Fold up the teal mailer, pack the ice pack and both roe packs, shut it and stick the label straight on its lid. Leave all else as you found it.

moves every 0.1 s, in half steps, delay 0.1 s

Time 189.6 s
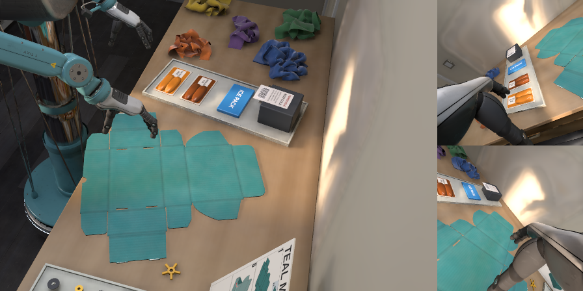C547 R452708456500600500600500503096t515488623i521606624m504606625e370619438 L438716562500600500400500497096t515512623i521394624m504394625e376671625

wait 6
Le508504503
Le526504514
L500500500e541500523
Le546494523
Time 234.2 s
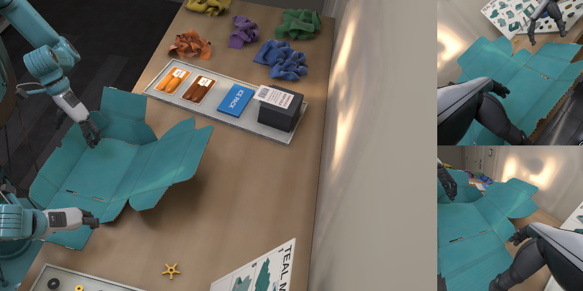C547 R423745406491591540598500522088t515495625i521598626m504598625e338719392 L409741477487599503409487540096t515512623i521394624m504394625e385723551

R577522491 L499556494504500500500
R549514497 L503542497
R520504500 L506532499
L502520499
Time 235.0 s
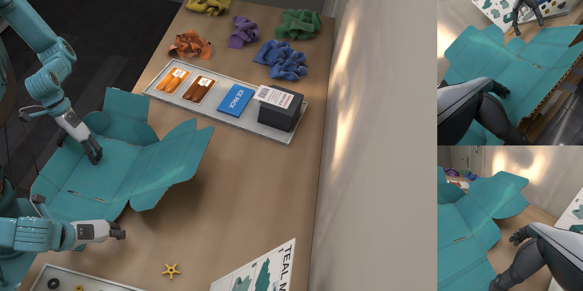C547 R436748404493591541598500518088t515495625i521598626m504598625e348716394 L409751476490599504409489540096t515515622i521394624m503396625e382724552

R502502499 Lt501496502m501495501
Lt501496501
R504504498 Lm501494501
R505504497 Lt501496501
R505502497500502500500 Lm502493500
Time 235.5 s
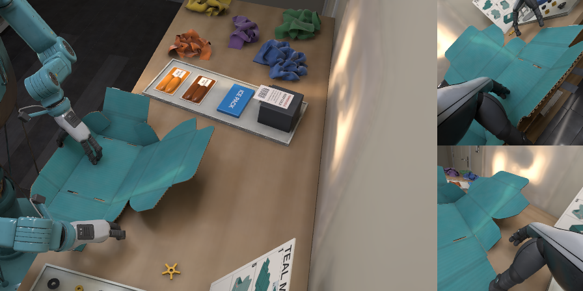C547 R436748404493591541598500518088t515495625i521598626m504598625e348716394 L409751476490599504409489540096t515512623i521394624m504396625e382724552

Lt500497501
Lm502492500
R502502499 Lm502492500
L501516502t500498500m502491500
Lt500497500
hold
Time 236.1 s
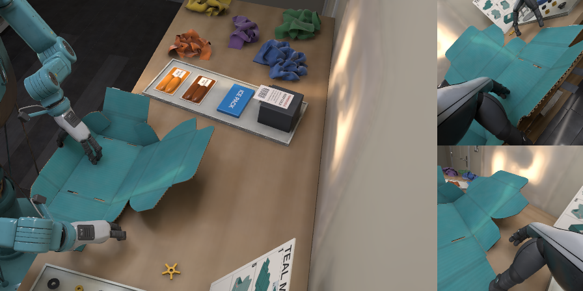C547 R436748404493591541599500517088t515495625i521598626m504598625e348716394 L409751476491599504409490539096t516508623i521394624m504396626e382724552

Lt500498500m502490499
Lt501497501
Lm502489499
hold
Lm501488498
hold
Lt500499500
Lt499504500
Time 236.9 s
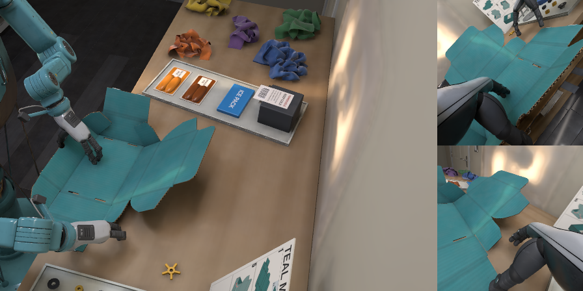C547 R436748404493591541599500517088t515495625i521598626m504598625e348716394 L409751476491599504409490540096t516507624i521394624m505392625e382724552

Lt499505499
Lt499505499m500496500
Lm500497501
Lm500498501
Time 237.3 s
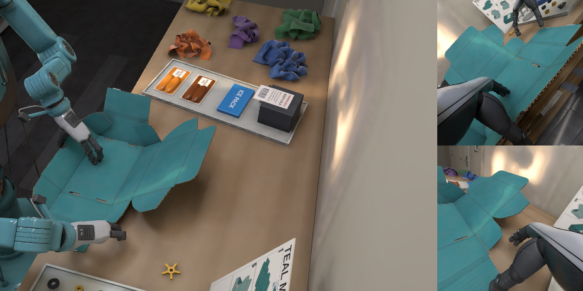C547 R436748404493591541599500517088t515495625i521598626m504598625e348716394 L409752476491599504409490540096t515512623i521394624m505389624e382724552

R506506513 Lm500499501
R515514542 Lm500500501
R510514559500502500500 Lm500501501
R484500551
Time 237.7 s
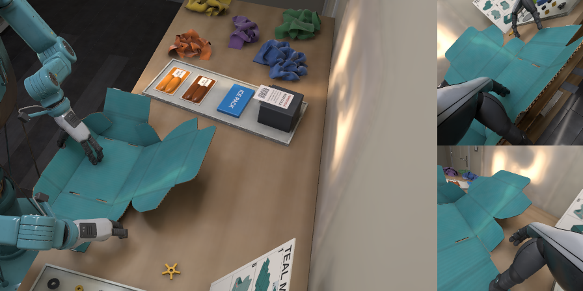C547 R438750410493591542599500517088t515495625i521598626m504598625e348718398 L409751476491599504409490540096t515512623i521394624m504389625e382724552

R460488536 Lm500502502
R446482525 Lm500502502
R442482527501500502500i501499500e450522506 Lm500503502
R445484534
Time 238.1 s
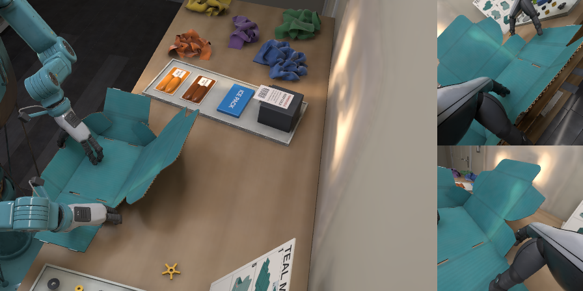C547 R429747417494591541599499515088t515495625i520599625m504598625e338723399 L409751475491599504409490540096t515512623i521394624m504390625e382724553

R457488544 Lm500504501
R477492555
R496494563 Lm499505501
R511498567 Lm499506502
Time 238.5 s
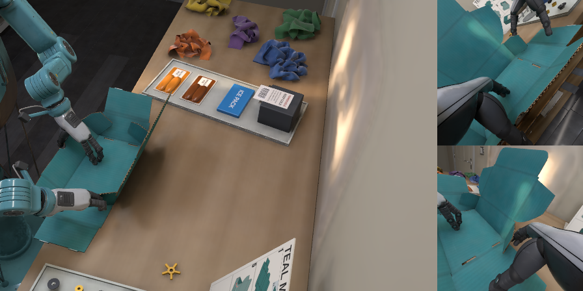C547 R422745425494591541599500515088t515495625i521599625m504598625e334725401 L410751475491599504409490540096t515512623i521394624m504391625e382724553

R508498536i501499500
R491494471 Lm500506502
R473490427500500496500i501500500 Lm499507502
R464490426498500486500 L495514504504498509500
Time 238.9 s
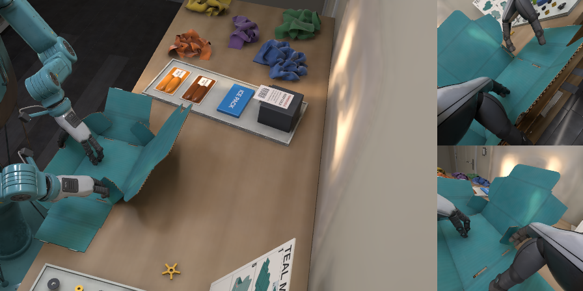C547 R421743429494591541599500515087t515495625i521597625m504598625e332726401 L410751475491599504409490540096t515512623i521394624m504391625e382724553

R461492454496500478500i500501500 Lm499508503
R464496484495502469500e424514511
R464498503495502465500e417516530 Lm500509503
R461502511494502463500
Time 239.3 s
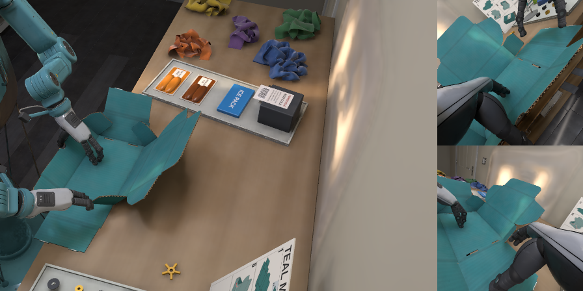C547 R414742421511592539597482515088t515495625i522598625m504598625e316728401 L410751475490599504409490540096t515512623i521394624m504391625e382724552

R448506517492502468500 Lm500510502
R427516527493504475500 Lm499510502
R424522542495504480500
R448520555496502486500 Lm499510502
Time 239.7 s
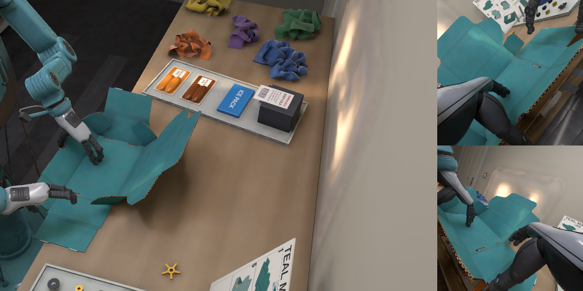C547 R404743424530589534592463514088t515495625i522598625m504598625e299728408 L410751475491599504409490540096t515512623i521394624m504392625e382724552

R486508560 Lm499511502
R521492550499500498500e521518545
R545480530e554526530 Lm499512502
R559474508
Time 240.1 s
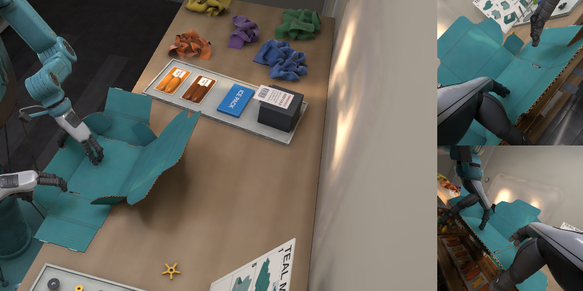C547 R400744436537587532589458514088t515495625i522598625m504598625e294729420 L410751475491599504409490540096t515512623i521394624m504392625e382724552

R565476497 Lm499512502
R567482498e574510479
R561490513e563504480 Lm500513502
R551494534e552504498
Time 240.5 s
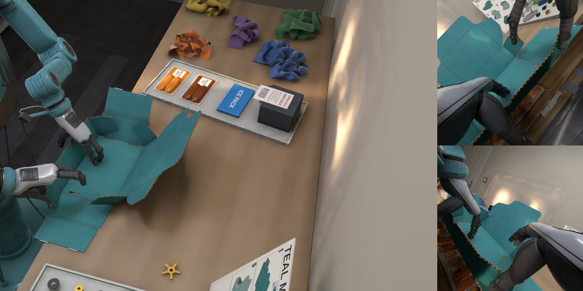C547 R414739436536588532590458514089t515494624i522598625m504598625e309732417 L410751475491599504409490540096t515512623i521394624m504392625e382724552

R539494550t501502500e540504506
R526496561t502503500e528502503
R514498553e517500499
R506500528e506500499
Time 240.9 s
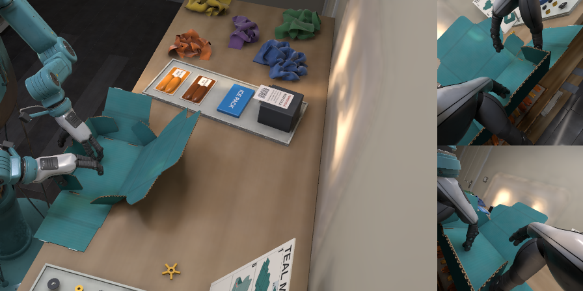C547 R420739445536588532590458514090t514494624i522598625m504598625e315732417 L410751475490599504409490540096t515512623i521394624m504394625e382724552

R502500508t503502500
hold
hold
Rt502500501 Lm500511503
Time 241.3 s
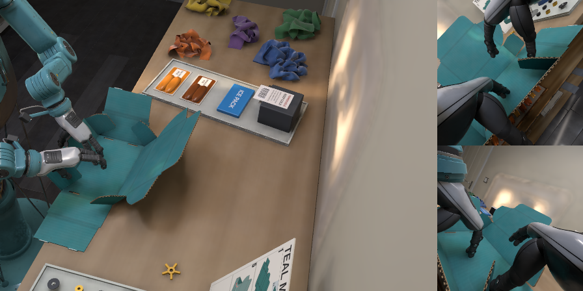C547 R421738449536588532590458514087t515496624i522598625m504598625e316732417 L410751475490599504409490540096t515512623i521394624m504394625e382724552

hold
R499502503 Lm500510503
hold
hold
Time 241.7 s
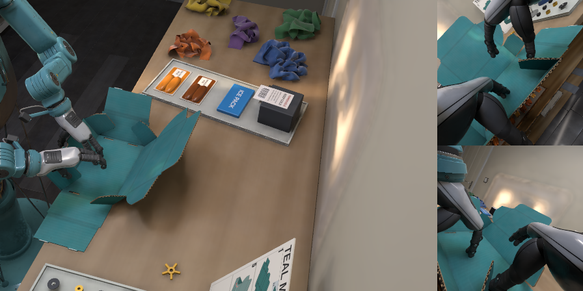C547 R421738449536588532590458514087t516497625i522598625m504598625e316732417 L410751475491599504409490540096t515512623i521394624m504394626e382724552

R500500500t501499500
hold
hold
Rt500499499 Lm500509502
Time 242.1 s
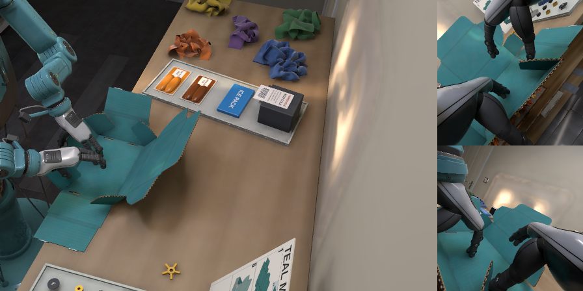C547 R421738449536588532590458514087t516496625i522598625m504598625e316732417 L410751475491599504409490540096t515512623i521394624m504394626e382724552

R498500496
R489498466t500498499
R474496429t500498500 Lm500509501
R459500416509504505500
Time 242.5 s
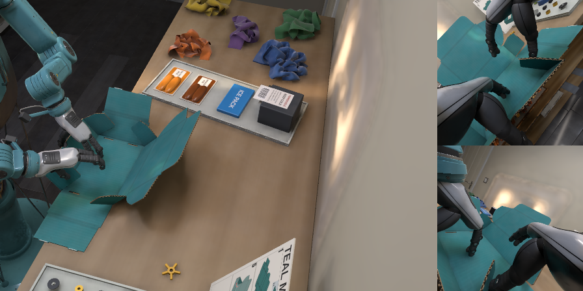C547 R420738446536588532590458514088t516496624i522598625m504598625e315732415 L410751475491599504409490540096t515512623i521394624m504394626e382724552

R448510421516508510500m500501500
R441518430522510514500t500501500 Lm500508502
R437524435525510517500e430472468
R437526435528512518500
